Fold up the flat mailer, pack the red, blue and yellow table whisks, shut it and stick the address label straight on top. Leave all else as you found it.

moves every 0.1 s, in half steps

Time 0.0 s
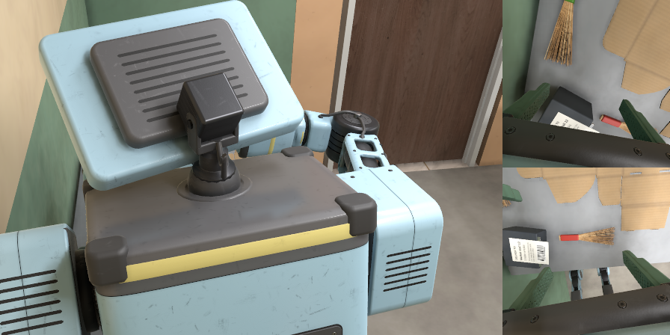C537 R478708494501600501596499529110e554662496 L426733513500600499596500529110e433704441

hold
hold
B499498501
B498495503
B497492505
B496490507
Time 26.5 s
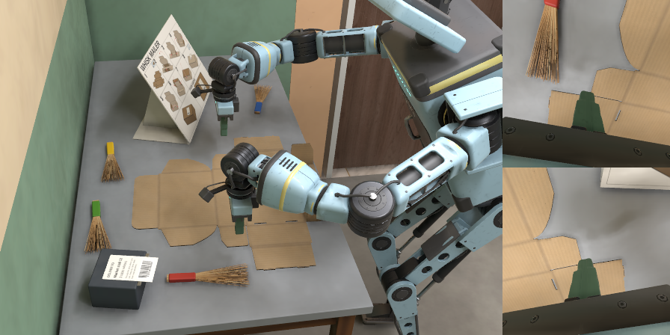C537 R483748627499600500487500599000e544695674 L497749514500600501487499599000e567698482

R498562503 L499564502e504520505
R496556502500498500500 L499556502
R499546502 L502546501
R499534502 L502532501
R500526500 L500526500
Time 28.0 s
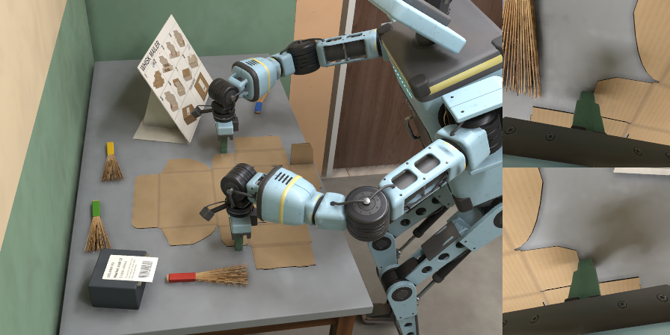C537 R482764626500600501486499599000e544701670 L497764517500600499485501599000e566705486

R502498487 L499496512
R501488484 L498486513
R501476484 L497476515
R504468481 L499468519
R504466476 L498466523
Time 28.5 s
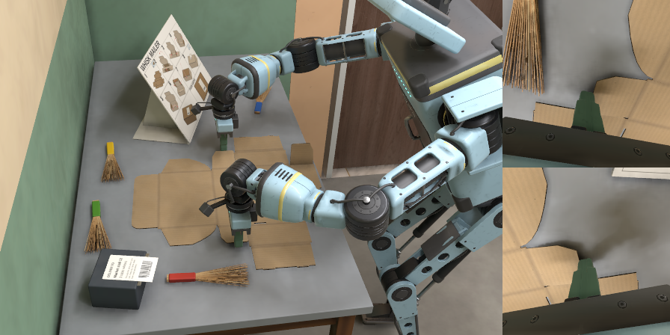C537 R482760625500600502486498599000e544699670 L496760517500600499485501599000e566703486

R504470476 L497470525
R503478478 L497480522
R501508496 L501508503
R498534513 L503534485
R499546516 L501546484
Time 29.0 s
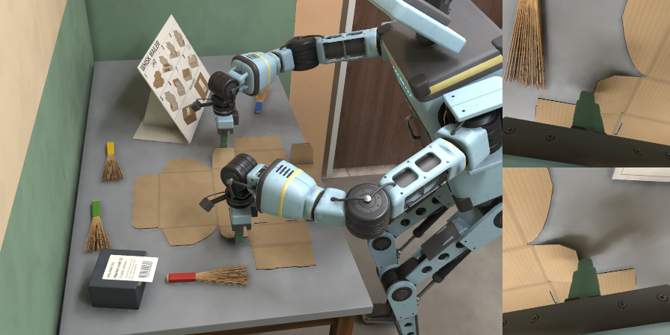C537 R482759625500600501486499599000e544699671 L497759517500600500486500599000e566703485

R499536509 L501536491
R499520497 L501520503
R502506490 L500506510
R502484487 L498484513e493488503
R502468487 L497468515e491480499
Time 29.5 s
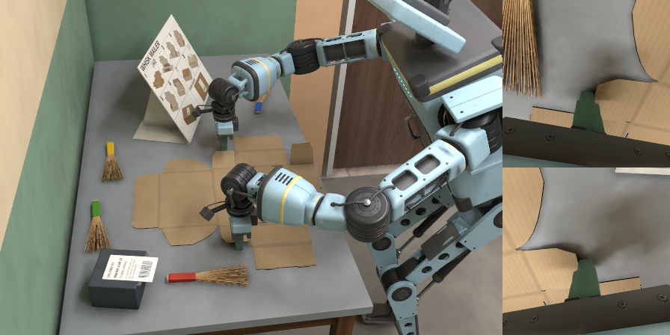C537 R482763625500600501486499599000e544701670 L497763517500600500486500599000e567704486

R504458481 L496456519
R505458475 L497458525
R506458467 L496460531
R506464463 L494464537
R506470456 L494470544
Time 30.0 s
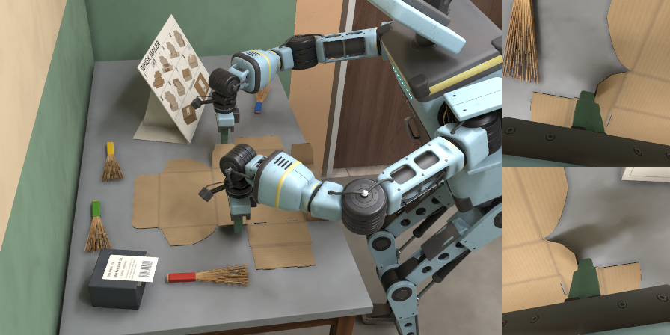C537 R483752619500600500486500599000e543696668 L496752523500600500486500599000e564700487

R508478450 L492478550
R510496436 L490494564
R511510425 L489510575500500500500
R513524414 L488524587
R513532414 L487532586
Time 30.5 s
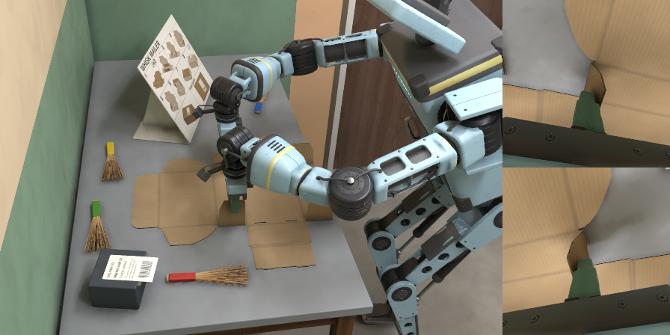C537 R486752601500600500486500599000e541696655 L493752541500600500486500599000e558700500

R512540430 L489540568
R507544454 L493544546
R504540476 L497540525e497508525
R502530490 L498530513
R499514497
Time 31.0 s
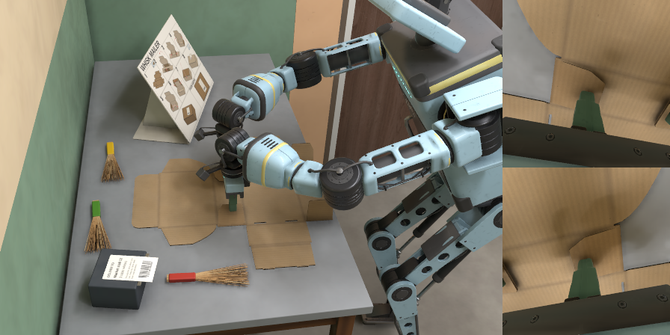C537 R487761590500600500486500599000e543699643 L492761552500600500486500599000e556703510

L501510503
R501512498 L501510503
hold
R502506501 L500504500
R511478515 L501476484
R524446532500500500510e494496569 L506444467500500500510
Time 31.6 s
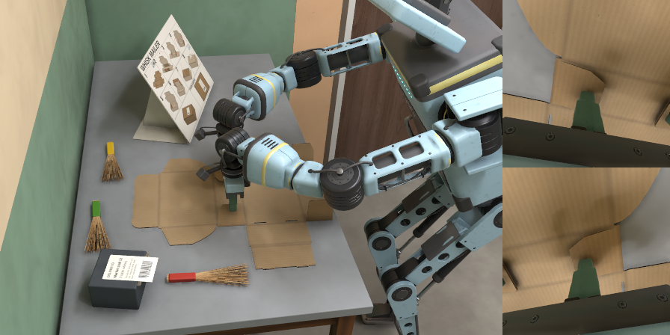C537 R488760591500600500486500599000e542699646 L492760551500600500486500599000e556703509

R537428535499500509508 L504430466499500497508
R551434525497500515510 L502440480502500494513
R560446522497500518500 L497450483502500494500
R568454525497500518515 L495458482500500493514
R577464529497500515500 L498470482
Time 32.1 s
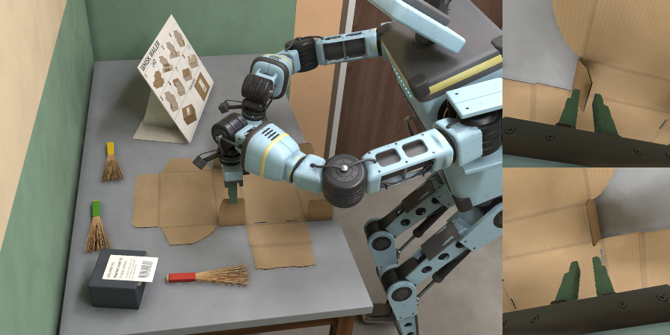C537 R502743598486599498486500599026e543697668 L492745544504600501486500599027e555696504

R584478534498500510512 L497482483500500500512
R587488536499500509500 L495490482
R589492537500500507509 L494492481499500502508
R589496537500500507500 L493496483
R589502533499500509505 L491498484499500502505
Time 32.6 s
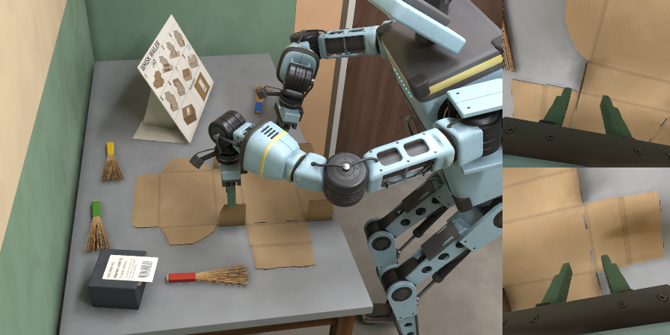C537 R525739607476597497486500599047e548699684 L490742540504600500486500599047e555694502

R590508531499502509500 L490502486
R588512527498502510500 L489504485
R562510519 L492504490
R527504507
R504502501500500500500
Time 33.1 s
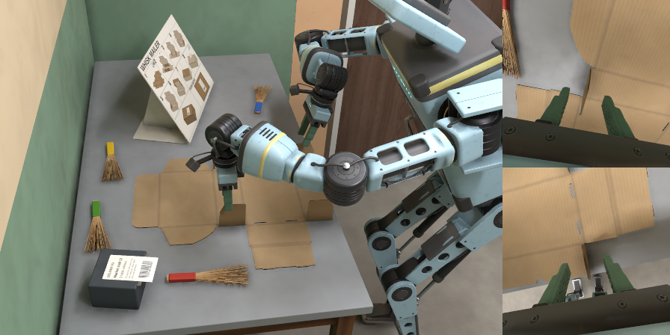C537 R543741613469595496486500599052e552702691 L489742537503600500486500599052e555694503

R498502499
hold
L500500500
hold
R503504499501500503500 L499504502
R512514501499500512500 L498512503501502498500
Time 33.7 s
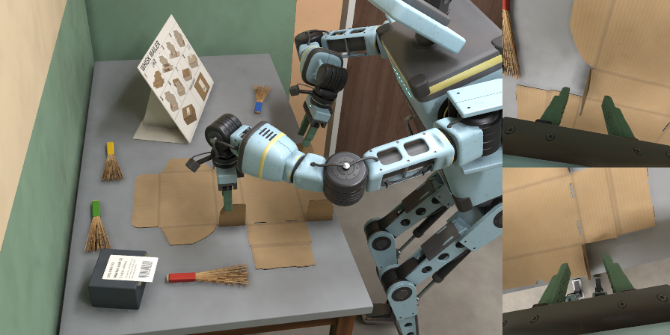C537 R543742613468595496486500599052e552702691 L488742537503600500486500599052e555694503

R520522502497500518497 L497522505
R522524503497502522500 L494526505501502498500
R518524503497502522496e506518499 L494526505501502498496
R506526499e504510501 L498528503
R494522498499500504496 L502526501498500499496
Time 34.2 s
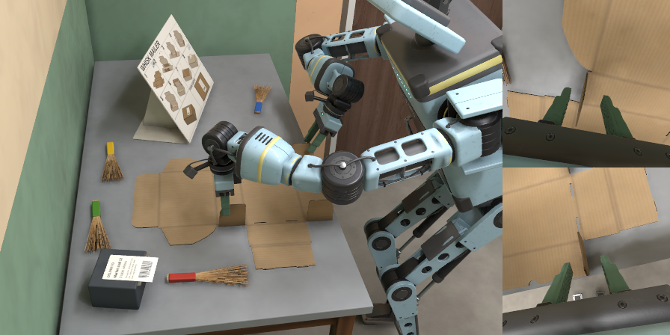C537 R547748613453588494487500599045e554707691 L487749538505600501488499599048e555696506

R493514500500500500500 L500516500
R497506501500500500496 L500506500500500500496
hold
R500500500500500500496 L500498500502500501496
R500500500
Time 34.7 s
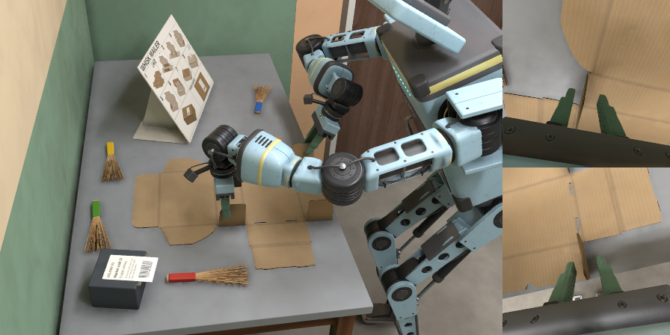C537 R546750613453588494487500599033e555707691 L487751538505600501488500599036e555697506

R500500500501500498496 L500500500500500500496
hold
R500500500500500500496 L500500500500500500496
hold
R500500500500500500496 L500500500500500500496
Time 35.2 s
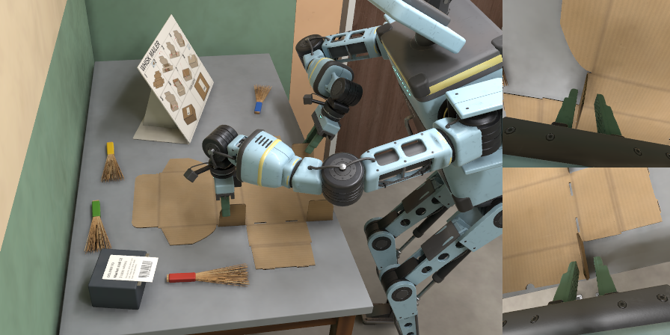C537 R546750613453588494487500599025e555707691 L487751538505600501488499599028e555697506

hold
R500500500500500500496 L500500500500500500496
hold
R500500500500500500496 L500500500500500500496
hold
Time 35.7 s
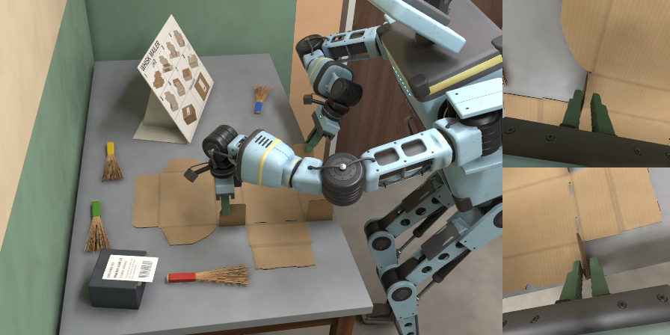C537 R546750613453588494487500599013e555707691 L487751538505600501488499599016e555697506

R500500500500500500497 L500500500500500500496
hold
R500500500500500500497 L500500500500500500497
hold
R500500500500500500497 L500500500500500500497
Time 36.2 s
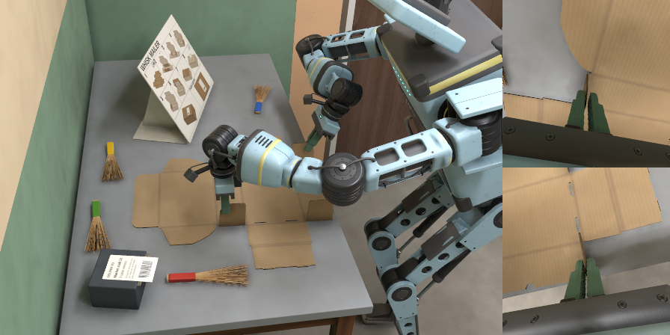C537 R546750613453588494487500599005e555707691 L487751538505600501488500599007e555697506

hold
L500500500
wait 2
R500500500498500499506
L500500500500500500497
hold
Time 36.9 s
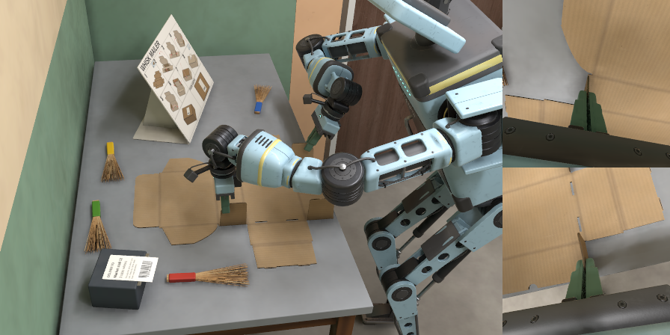C537 R546750613454588494487500599002e555707691 L487751538505600501487500599002e555697506

L501498498
L501498498500500500506
hold
R500500500 L500500500
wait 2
R496498499502500494500 L504496501498502510500
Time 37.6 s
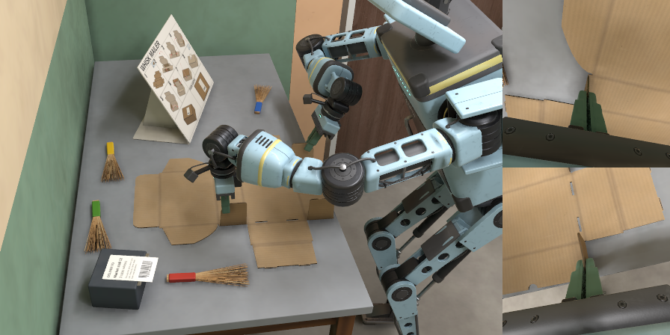C537 R546750613454589494487500599002e555707691 L488750538504600501487500599002e555697506

R491494499503500485500 L512490501496502524500e522508444
R485490497504500473500 L519488501496500531500e530510428
R480488498506500467500 L522486503496500534500
R475488497505500465500 L525488505497502537500
R473488496503502463500 L527488507497502537500
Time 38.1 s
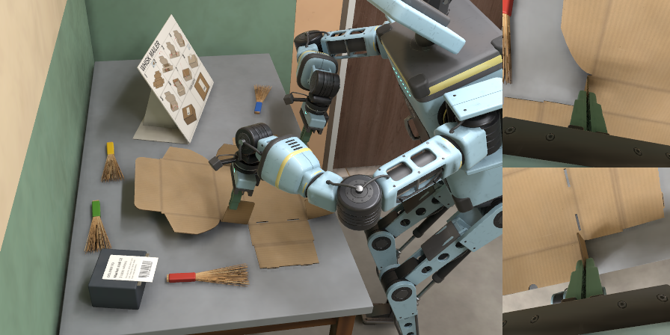C537 R542747613481598498487499599003e552703690 L493747538473596495486501599002e562700490

R473488493503502463500 L530492506498502535500
R470490494502502465500 L530494509498504535500
R470494494502502465500 L532496510497504532500
R473496493503502468500 L534498511498504528500
R476496493502502472500 L531502512500504514500
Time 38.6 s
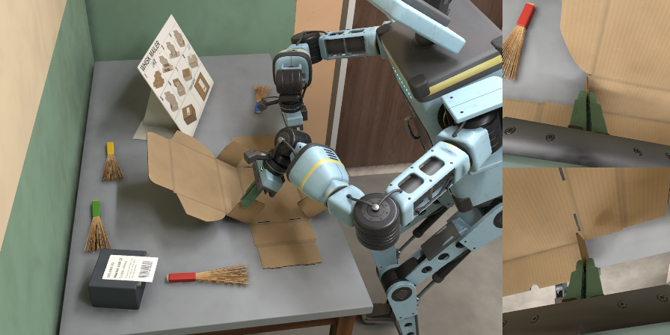C537 R536745612515599503487499599003e549700685 L500744539444582491486501599003e571704479

R479498492502502477500e488486479 L529506511
R479500492499502480500e486476481 L526508511502506497506
R477500494500502483506e489482480 L529508511
R471502492499502487500 L538514512
R465506490498502492500 L544522514
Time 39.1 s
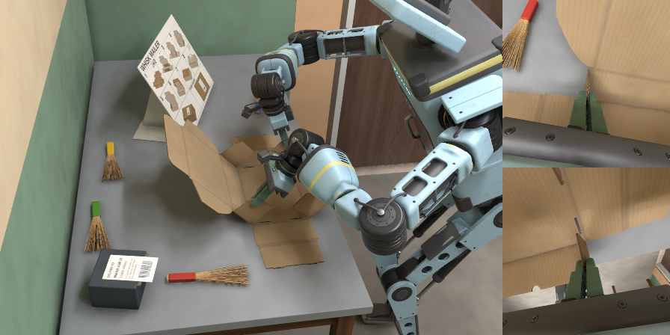C537 R531745612532594505486499599004e546697678 L506745539443582491486501599004e574705477

R461512490499504497500 L549532514e513512492
R460520491499504502500 L545540512e513514492
R461526490 L539548510e515520496
R462532491 L529552511e514522497
R470536491 L514548507
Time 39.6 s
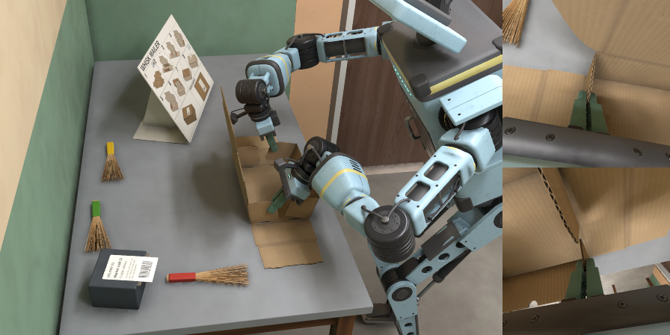C537 R521750610535594505487499599004e544697672 L517753541443582492486500599003e577709475

R480540494 L502538504
R495546497499502497500 L498524503
R506552499501502491500
R513554499501502491500
R513550499500500493500 L499512502
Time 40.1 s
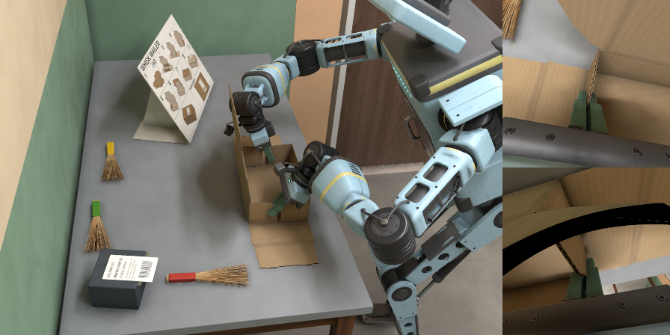C537 R520758610539592505487500599003e544701668 L517755542444582493487500599003e578710475

R512540501
R510536502
R509530501
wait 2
R504520501 L498502499500500500500
hold
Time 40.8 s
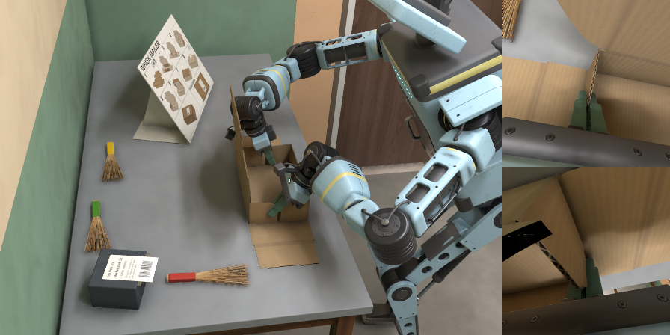C537 R521761610539592505487500599003e545703668 L517755542443582493488500599003e578710475

L497502501
hold
R504520501499502497492 L497502501500500500515
hold
hold
hold
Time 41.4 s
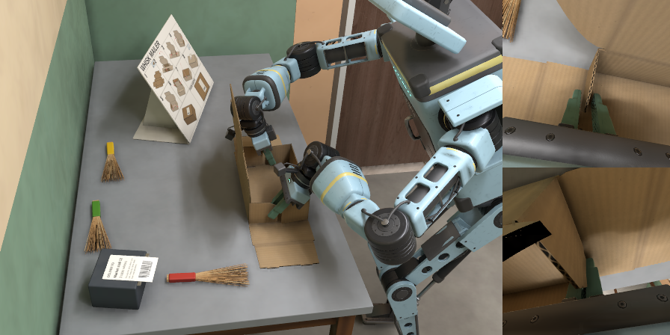C537 R521761610539592505487500599002e545703668 L517756542443582493488500599018e578711475

L503488499499500497504
L516454501
L525432495501500496494
L525436474502500487500
L523454450503500475493e515454464
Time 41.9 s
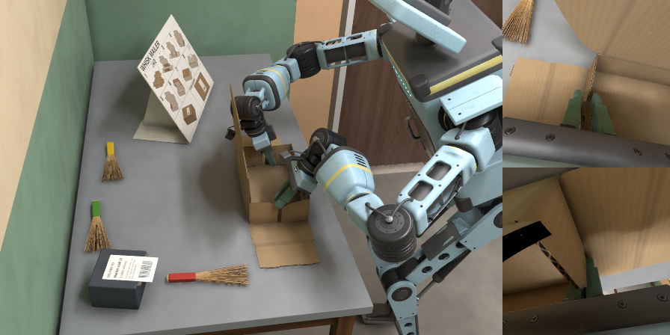C537 R521761610539592505487500599002e545703668 L522744540448585494488500599016e578706472

L520466433503500468500e524452458
L516480424505500465496e532460457
L513502414505500465500
L507516405504500466497
L505522401504500466500
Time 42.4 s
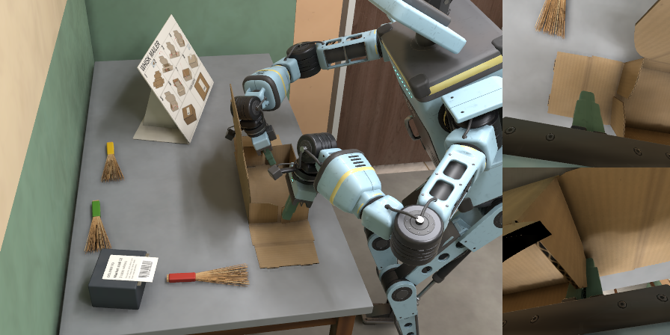C537 R521761610539592505487500599002e545703668 L526741518475597497488500599000e587696461

L505524401504500466500
L505524401503500468500
L504520417504500473500
L500512454
hold
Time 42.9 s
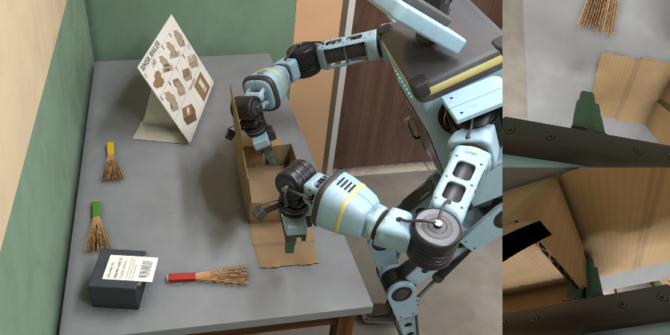C537 R521761610539592505487500599002e545703668 L527745497500600501488499599000e593695457

hold
hold
hold
L497502501
L496502502
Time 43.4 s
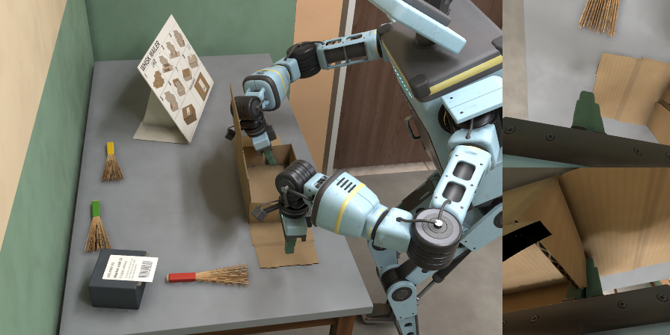C537 R521761610539592505487500599002e545703668 L527745497499600500488500599000e593695457

hold
L497502501
hold
hold
L502530501499498497500
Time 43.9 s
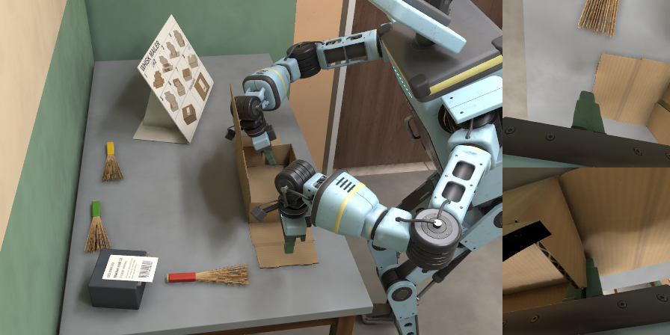C537 R521761610539592505487500599002e545703668 L527746497499600500488500599000e593695457

L507556505499496497500e504512501
L508568506500494500500
L507562505
L505550503500498500500
L501536503
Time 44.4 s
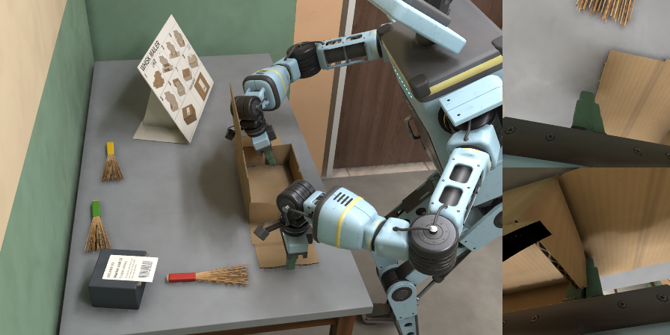C537 R521761610539592505487500599002e545703669 L529761498500600500484500599000e594699458

L499528502
L499524502
L497514501
L497510501
hold
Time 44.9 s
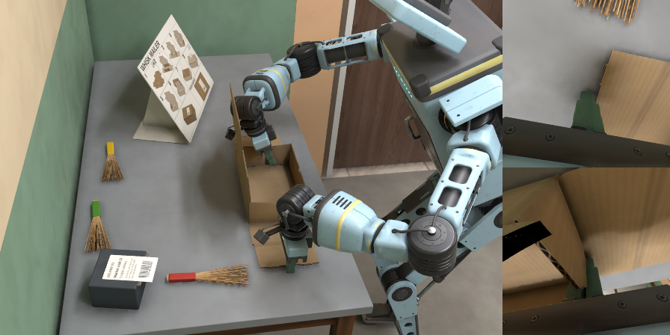C537 R521761610539592505487500599002e545703668 L529764498500600500484500599000e594701458

hold
L495506514
L493504524
L496504524
L497502515
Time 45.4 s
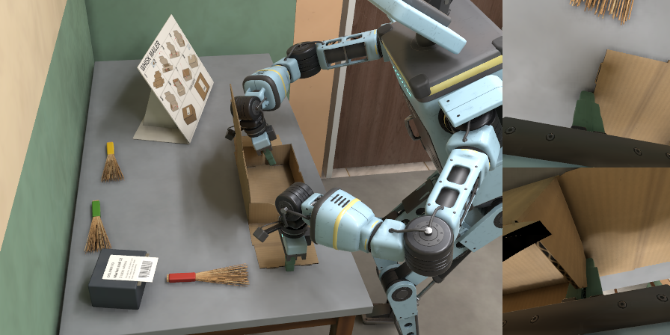C537 R521761610539592505487500599002e545703668 L529764500500600499484501599000e593701459

L497500515
L497498515507502500500
L497492515518502503500
L497484515529500503500
L497478518537500506500
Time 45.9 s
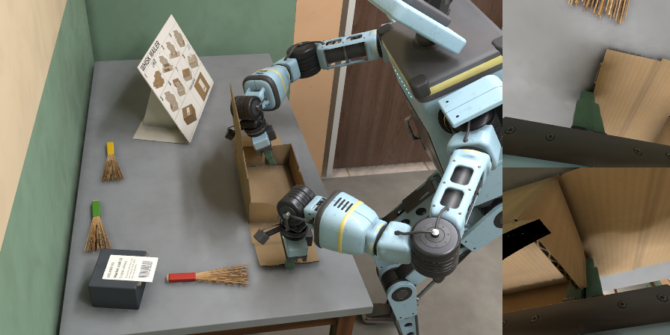C537 R521761610539592505487500599002e545703669 L529762500498599511484489598000e595701458

L495474521540500506500
L496472524541500507500
L495472528541502507500
L496478531541502507500
L494480533541502507500e519502494
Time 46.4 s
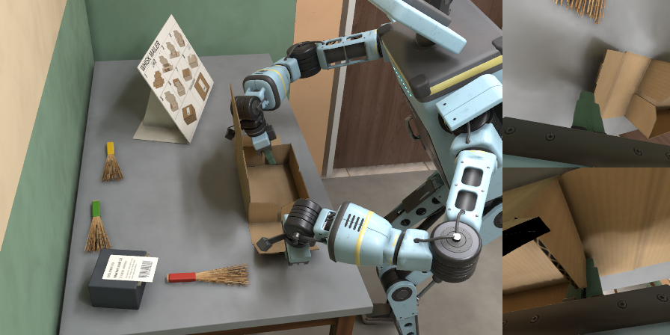C537 R521761610539592505487500599002e545703669 L528755503492589544485455588000e603699453

L494480537541500507500e515502496
L493480541538500505500
L492494550527500504500
L489512558513502502500
L490538556506502499500
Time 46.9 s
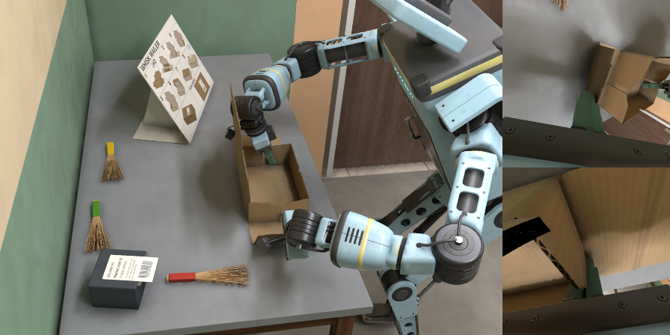C537 R521761610539592505487500599002e545703668 L526752514490577563488436576000e605701454

L489534541503500499520
L494500530
L494464533500500500538
L493452539497500501500
L490460549496500499527
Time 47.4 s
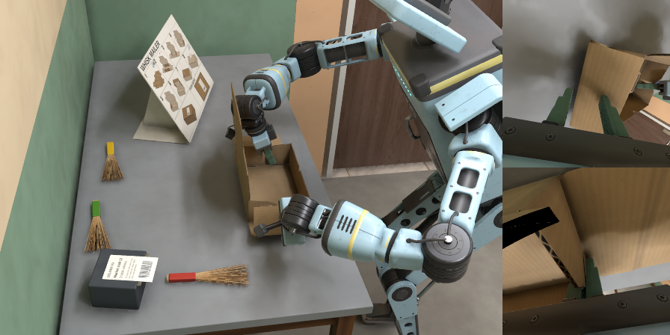C537 R521761610538592504487501599002e545703669 L525748523490577562488437576049e601703456

R506520499503502495500 L488474560494500498500
L488484567491500499500e455500522
L486496573487500498494e445502530
L485502582482500497497e434506542
L485512575476500496500
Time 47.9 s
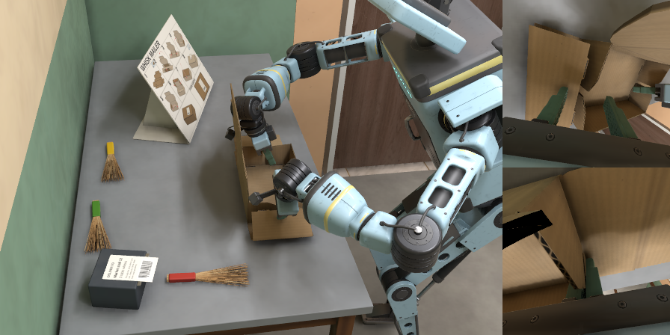C537 R521761610539592505487500599002e545703668 L522746542491585552486447584057e588704463

L487522557467500494500
L493534531463500494500
L495542514460500494490
L498540499460500494500
L500534493461500493482
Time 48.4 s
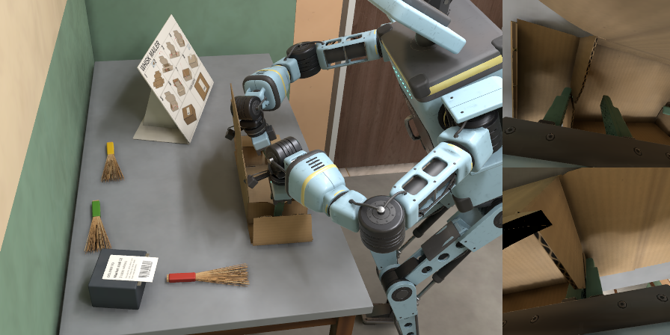C537 R521761610539592505487500599002e545703668 L521754548496597523485476596047e573704477

L500524486461500493500
L501518484462500495503
L500510486465500508500
L501508488470502518500e485488514
L500506493476504527500e494490505
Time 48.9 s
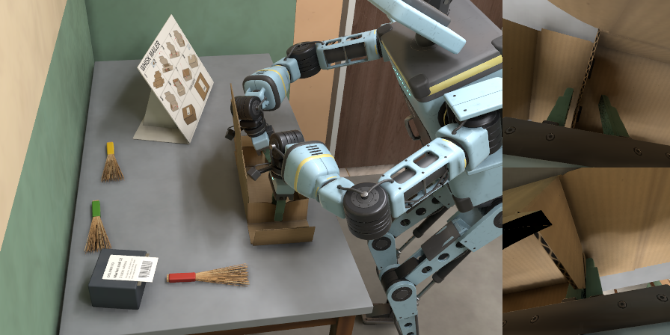C537 R521761610539592505487500599002e545703668 L521758545492599491484508598041e566701485

L501506496480504532486
L501506496485504536500
L499506494490504535467
L499504494496504524500
L500504493496502512485
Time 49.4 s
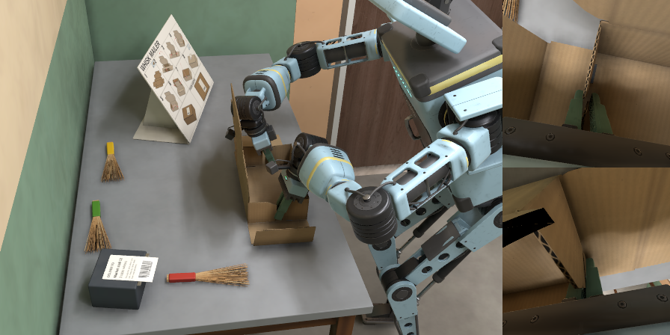C537 R521761610538592506486500599002e545703669 L522759543464591481485514598011e568702482

L501506496497500505500
L499506502498498503500
L499508502509498504500
L499508502518496505500
L498508499512496504500
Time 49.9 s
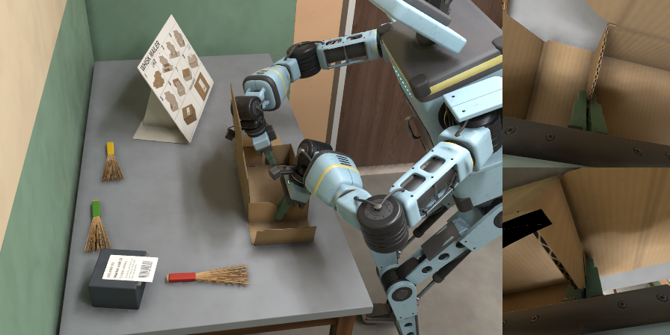C537 R521761610539592506486500599002e545703668 L522759543460591494485500599003e573703476

hold
R506520502
hold
L498502499500500500500
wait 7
L498502499500500500520
hold
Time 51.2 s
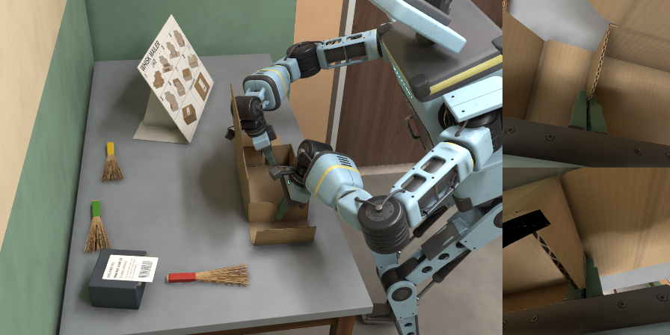C537 R521761610539592506486500599002e545703668 L522759543460591493484500599003e573703476

hold
L499500502
L499500502500500500503
L500478500499500494500
L504444501502500487504
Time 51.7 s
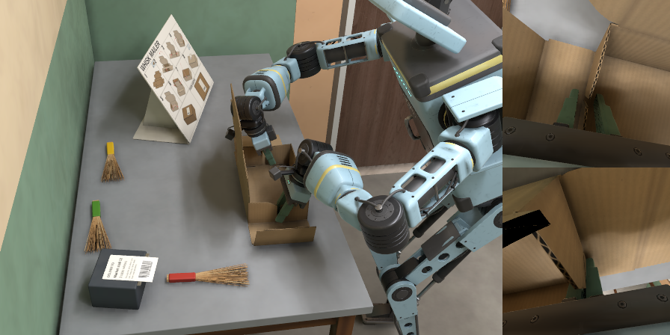C537 R521761610539592506487500599002e545703668 L522757542462592493484501599025e573702476

L505422496506500477500
L504420488506500470507
L503432468509500470500
L506452446515502474507e528466459
L507474427522502479500
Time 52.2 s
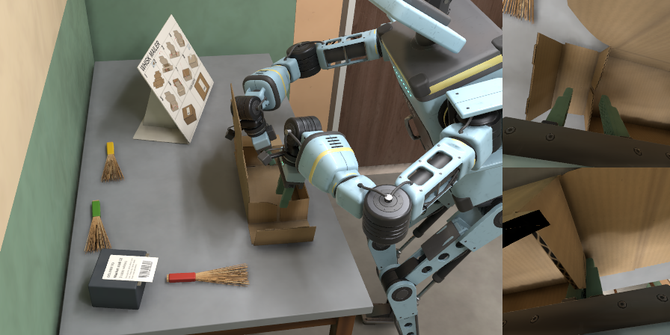C537 R521761610539592505487500599002e545703668 L524739536484599501485496599043e574692471

L507490420526502484507
L509502416529502486500
L510510415530502489500
L507512437520500492500
L501508471509500497500
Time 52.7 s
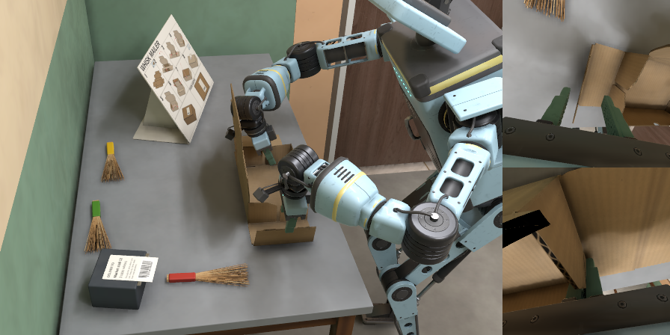C537 R521761610539592505487500599002e545703669 L526739515495597525485475595050e591691457

L498502496
hold
hold
hold
L497532508503500499496
